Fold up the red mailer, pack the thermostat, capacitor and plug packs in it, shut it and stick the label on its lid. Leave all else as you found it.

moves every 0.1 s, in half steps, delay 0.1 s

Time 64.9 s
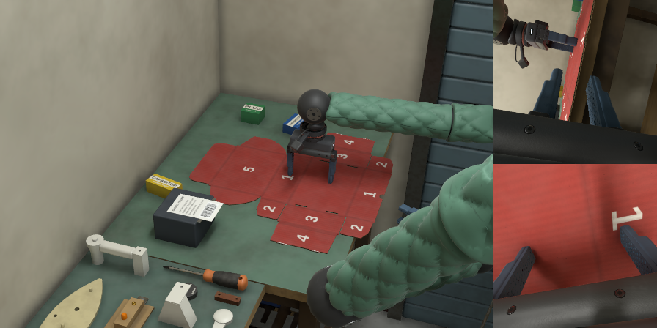C533 R544774649500600500406500534101e669720627 L595772607431500572500600500030e542731491

hold
hold
R505502496 L471504504500502500500
R505496496 L443510513
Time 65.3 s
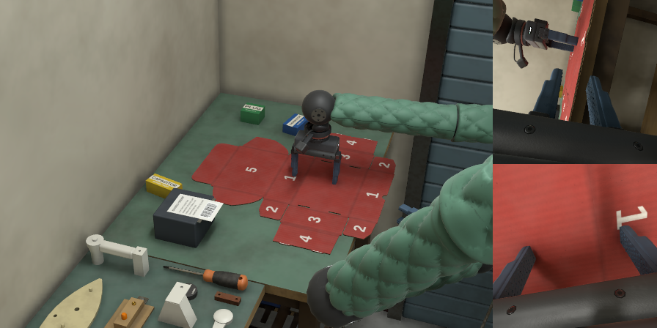C533 R545774649500600500406500534101e669720627 L595772607431500572500600500030e542731491

R502490497 L438508514e469482499
R501482498 L455502513
R502478497 L463498512
R503478495500502500500 L467498509500500500470
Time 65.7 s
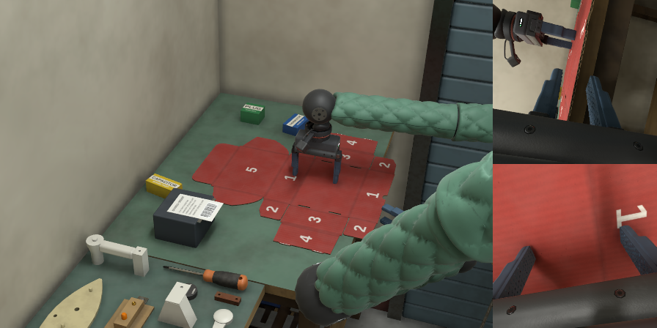C533 R546772649500600500406500534101e670719627 L584774611431500573500600500030e536729490

R503480495 L478496504
R501482496500502500500 L492496502499500497500
R501488496 L500490500496500485500
L501484498490500472500e483496489
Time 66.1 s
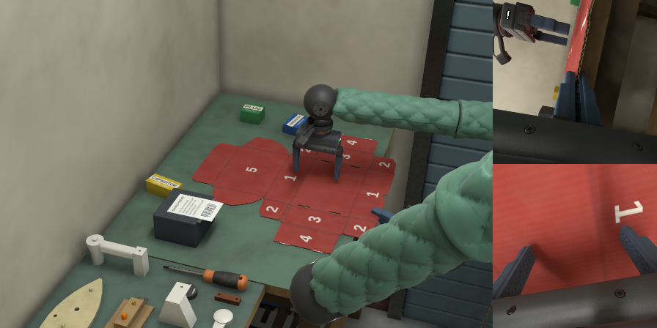C533 R546769649500600500406500535101e671718628 L579774612431502573502600499002e533728489

R501496498 L499480497486500464500
L497480498487500462500
L496482499487500462500
L496482499485500461500e482496483
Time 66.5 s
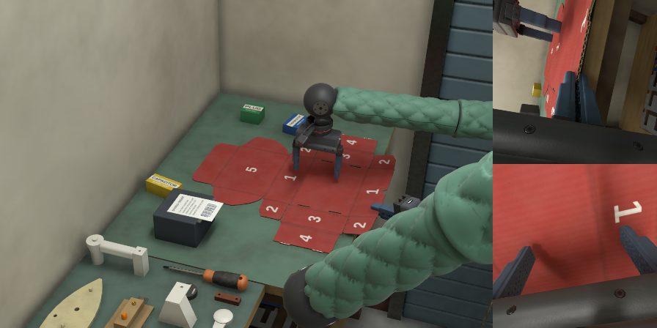C533 R546769649500600500406500535101e671718628 L579771612434523572523597491002e530727485

L494484501485500461500e480494487
L494484501485500461500
L492486502485500461500
L490484501485500461500
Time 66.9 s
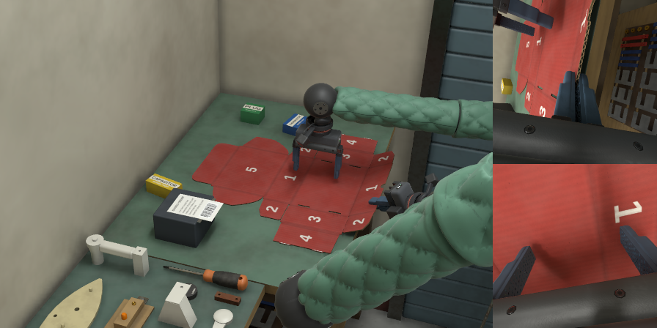C533 R546769649500600500406500535101e671718628 L578767613445549568551584481003e526727481

L490486501485500461500
L489486502483500460500e484490494
L489488502483500460500e483488496
L486488503485500461500e485490497
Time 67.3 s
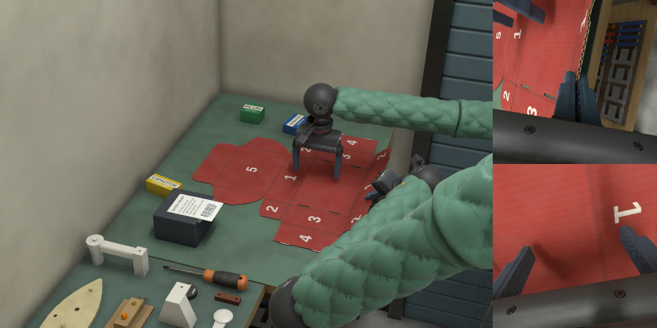C533 R546769649500600500406500535101e671718628 L576765614459566562569568474003e523727478

L488490504484500463500
L486492503484500463500
L486494503485500461500
L484496502485500461500
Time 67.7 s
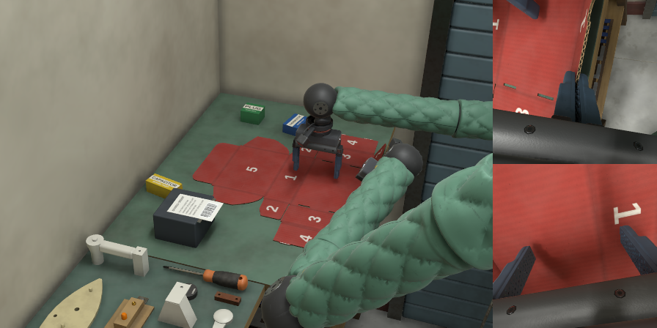C533 R546769649500600500406500535101e671718628 L573762615479581555584543468003e520725476

L483496503484500463500
L483498503484500463500
L483500503484498463500
L486502503484498463500
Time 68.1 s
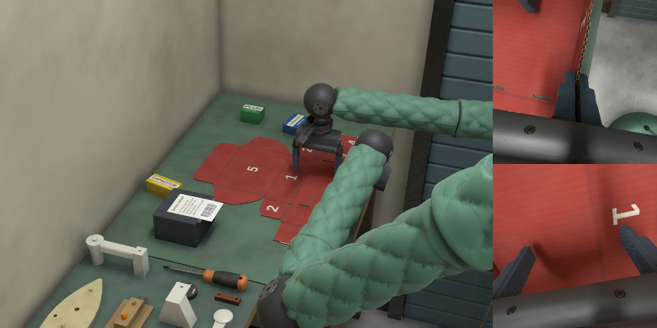C533 R546769649500600500406500535101e671718628 L570761616503589546592515464003e519724475

L485504504484498463500
L485506504486500464500
L483508503484500463500
L483508503484498463500
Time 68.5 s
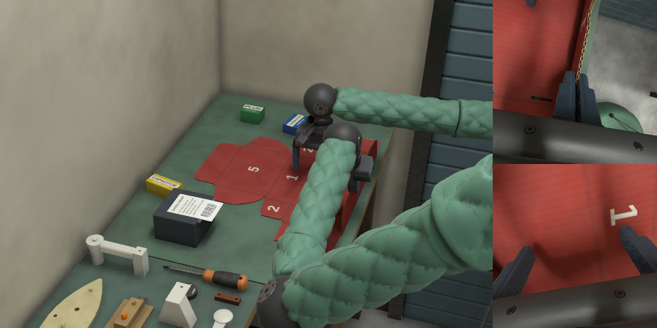C533 R546769649500600500406500535101e671718628 L566761617531589535592482464002e519724476

L486510503486498464500
L486512503486498464500
L486512503486498467500
L489512502486498467500
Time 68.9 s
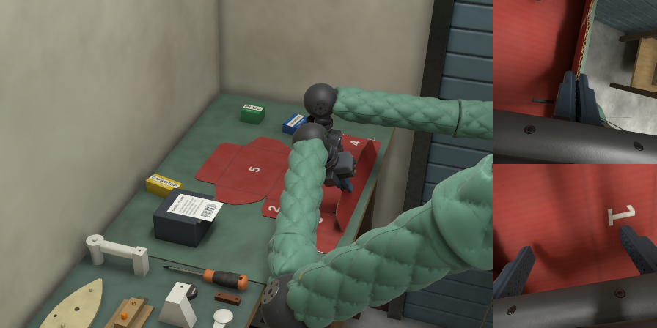C533 R546769649500600500406500535101e671718628 L563762619554580526583454468002e522725479

L489514502486498464500
L492512502487500469500
L500506500496500495500e503494517
L508498496507500522500e486490500
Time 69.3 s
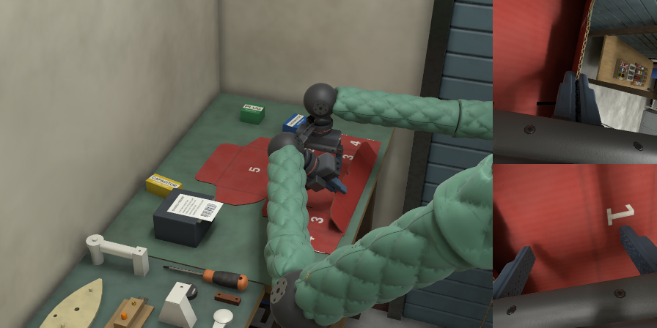C533 R546769649500600500406500535101e671718628 L560764620571568519570434472002e525726482

L513494492513500535500e479490491
L514492490513500538500
L516494491513500538500
L516496491513500535500
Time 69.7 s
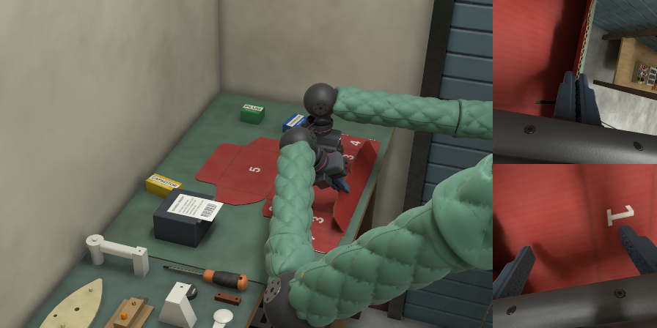C533 R546769649500600500406500535101e671718628 L562762619557578525581451469002e521725479

L516498491513500535500
L516498491513500538500
L516502491512500537500
L516502491513502535500
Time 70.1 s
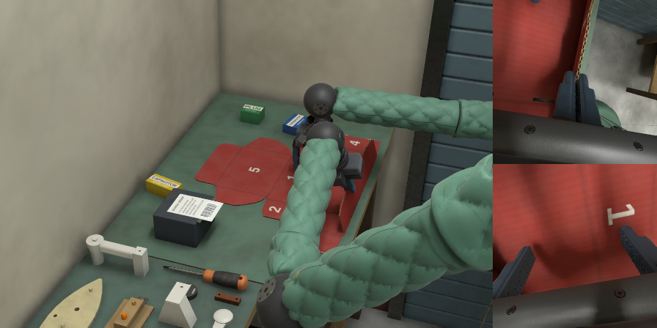C533 R546769649500600500406500535101e671718628 L565761618535587534591477466002e518723476

L514504493513502535500
L513506492512500537500
L516506491512500537500
L516508491512502537500
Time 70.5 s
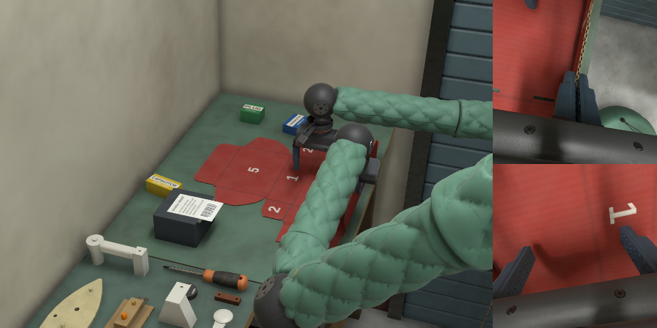C533 R546769649500600500406500535101e671718628 L568761617513590542593504465002e517723476

L516510491512502537500
R504496493 L517510489511502534500
R526500479 L528508476507500522500
R549502463 L538506461
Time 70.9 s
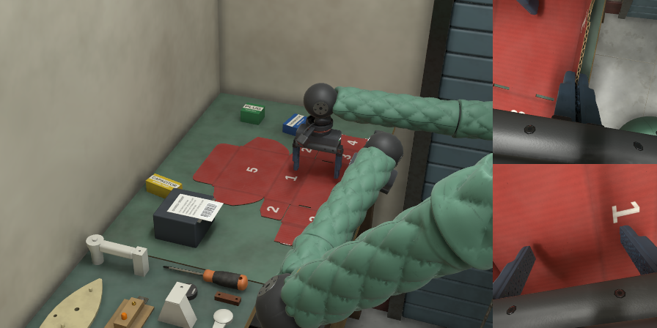C533 R547769648500600500406500535101e673719628 L572761615487585552588534467002e519724476

R563502453e557506487 L547504452e510512485
R565504450500498500500e558504486 L548502450
R564506451500498500500e557500487 L547502452498498499500
R562506455e556496492 L542502456
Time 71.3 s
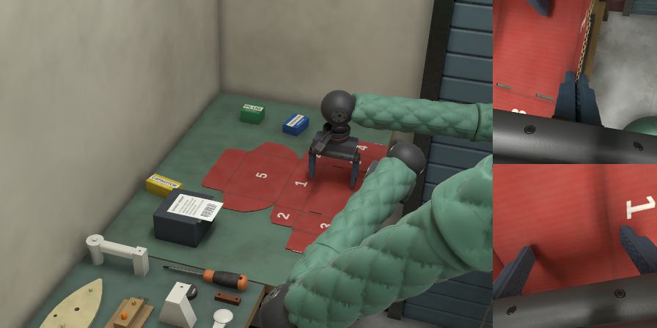C533 R559770639500600500406500535101e687719626 L581762606486585552588535467003e521727472

R563506453e556496492 L529502471
R559508458e552494491
R538518472500498500500e531500489
R513526487 L499502497501500498516
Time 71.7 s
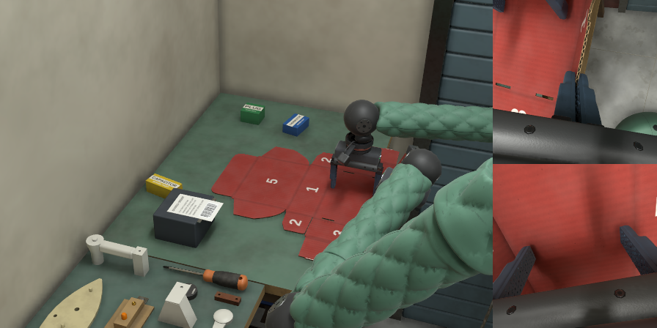C533 R571772631499600500406499535101e697717624 L586762601486585551588535468002e522729470

R501520496
L499498490500500500513
L503476463499498509500
L507456435495494518490
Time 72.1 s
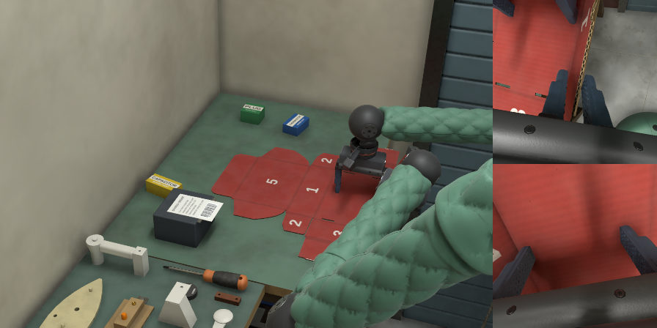C533 R572774630500600500406500534101e698718623 L585762600486585551588534468018e522729470

L511478416494492523500
L508514405496492524482
L500540413494494523500e496510463
L489548433494494523500e496504473
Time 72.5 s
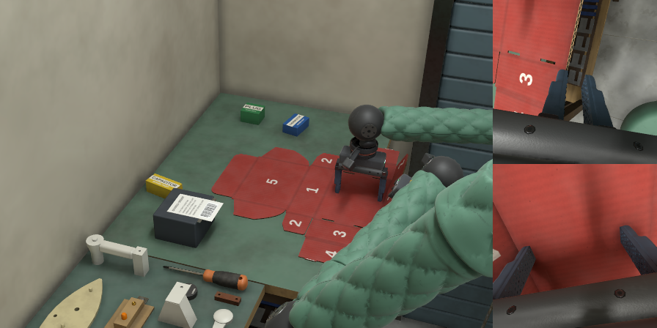C533 R572774630500600500406500534101e698718624 L587760582469583547583548470018e521731462

L478550468497494519500e498500489
L472550491497496515500
L478532500
L490510501498498503500
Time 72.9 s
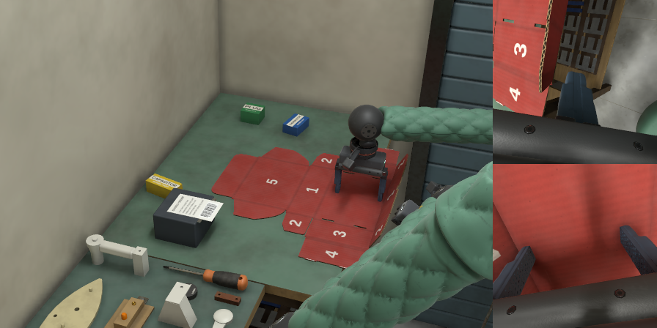C533 R572774630500600500406500534101e698718623 L583771576458579544577557471000e521731460

hold
hold
L477486499
L452476504501502498500
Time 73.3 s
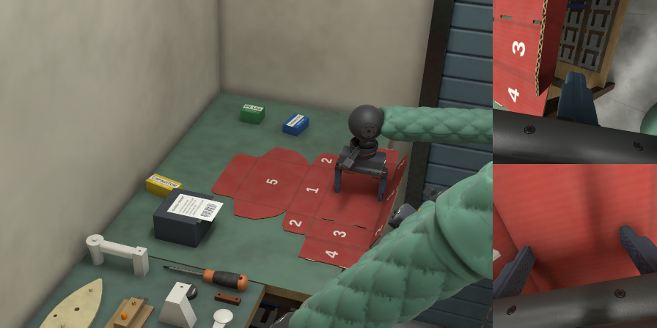C533 R572774630500600500406500534101e698718623 L582771576457579543577557472000e520730460

L445472511498502492500
L453472519494502484500
L461472529492500480500e475478512
L469474539492500480500e482480524
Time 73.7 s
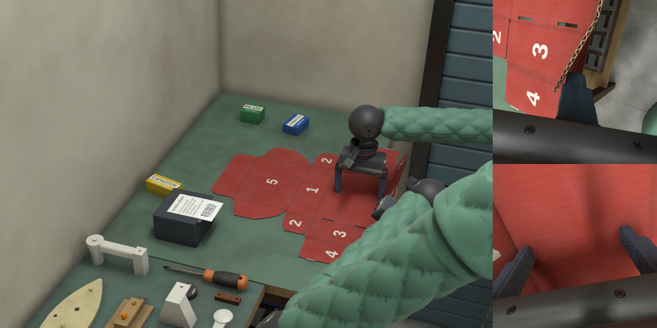C533 R572774630500600500406500534101e698718623 L571766580464584541581550469000e514726459

L479476549493500481500e494484534
L493482553494500479500e505492539
L506486557494500477500
L516492556492500476500
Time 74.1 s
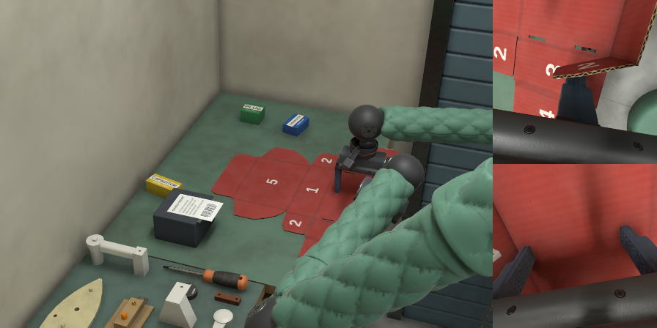C533 R572774630500600500406500534101e698718623 L568763589475589537587538467000e513724464

L528498552491500477500
L539504546491500477500
L550512533493500481500
L546512521496500485500
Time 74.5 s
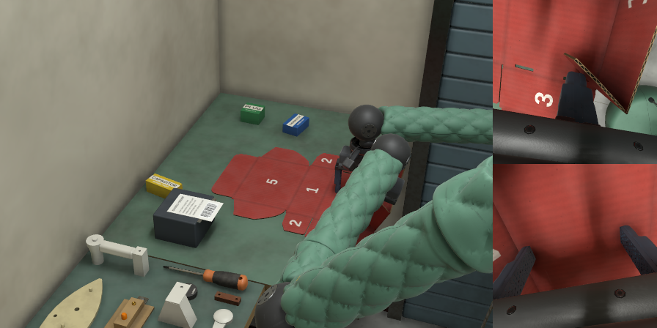C533 R572774630500600500406500534101e698718624 L574763601492595530592518465000e521726475

L501482503497500491500
L445446489497500493500
L412430473497500493500
L409440461497500493500e440466460
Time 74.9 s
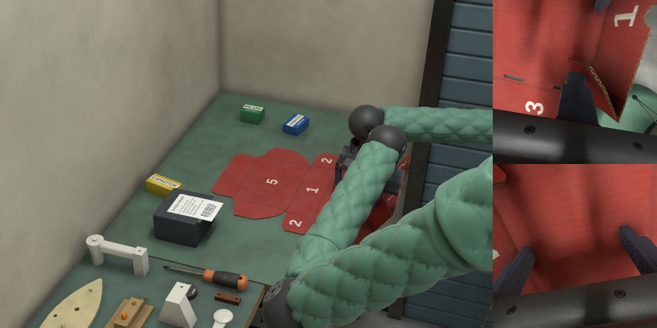C533 R572774630500600500406500534101e698718623 L573759602498596528593512465000e519725475

L402464456497500493500
L399490457497500493500
R502512497503500509500 L392510459496500492500
R499508497506500516500 L393520462496500492500
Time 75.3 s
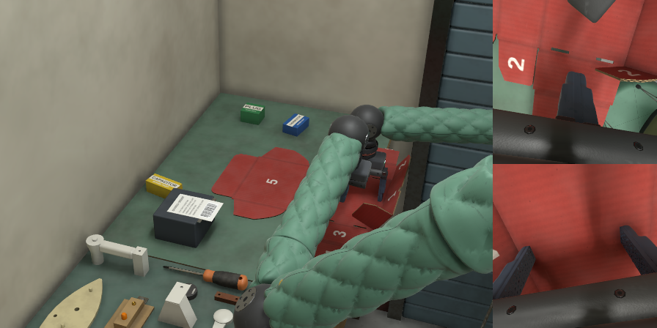C533 R572774630500600500406500534101e698718624 L553752594503597526593506465000e507719464

R501508498507500522500 L396526465497500493500
R501506498509500523500 L406534468496500495500
R501506498509500523500 L436552481
R499506497509500523500 L468566498
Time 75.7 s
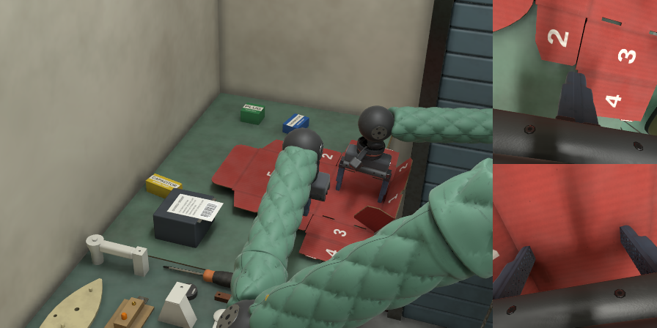C533 R572773630486599505407485534101e707716622 L529759586508597522594500465000e501716450

R499506497508500524500 L497556508500500500500
R499506497507500522500 L508524513
R499506497 L516486508
L519454508
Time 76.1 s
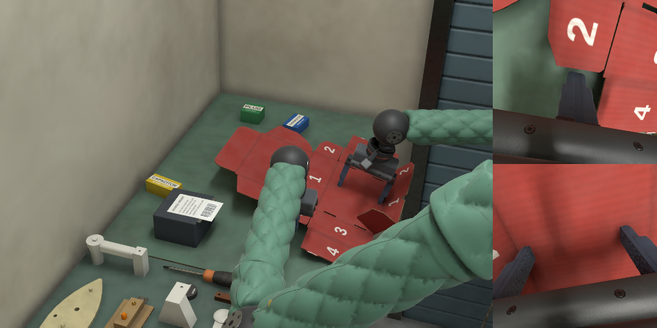C533 R573772629472596510410470532101e714714620 L528768588509597522594500465000e503718452

R497510498 L522442514503500499500
R497510498498500499500 L524446528
R497514498497500491500 L522464546507500497500
R497516498493500481500 L517480562511500495500
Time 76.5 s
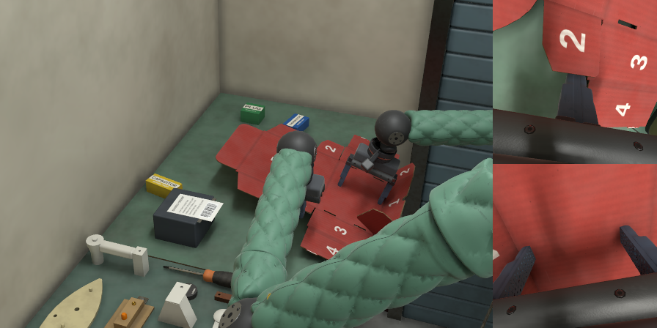C533 R573772629473596510410472533101e713714620 L531759591509597523594500465000e502716455

R497516498491500477500 L508502563512500496500
R497518498491500477500e447522503 L503514560512500496500
R497518498492500480500 L504528551512500496500
R497518498495500482500 L509536547512500496500
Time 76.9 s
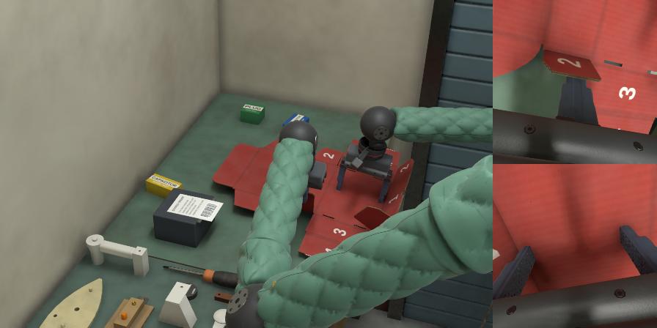C533 R573773629493600502406493534101e702717623 L534759606512594531593500464000e507718465

R498516499497500491500 L515538546512500496500
L518534548512500496500e528512533
R499514497 L521532552509498497500e528508540
L518520545503498499500
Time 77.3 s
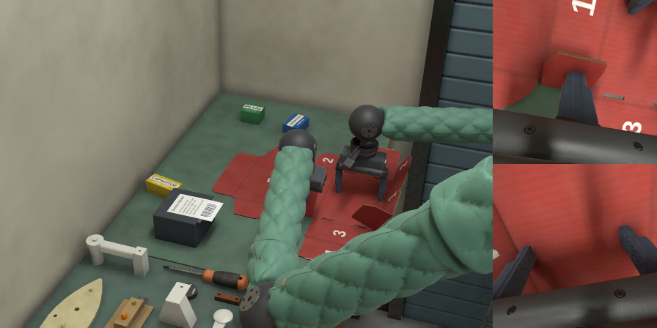C533 R573774630500600500406500534100e699717624 L537767616515591538593500464000e513721471

L506474513489500505500
R499506497501500503489 L494428479477500509511
R499470504501500510500 L497414464471500512500
R502428511499498519474 L515432467472500510537
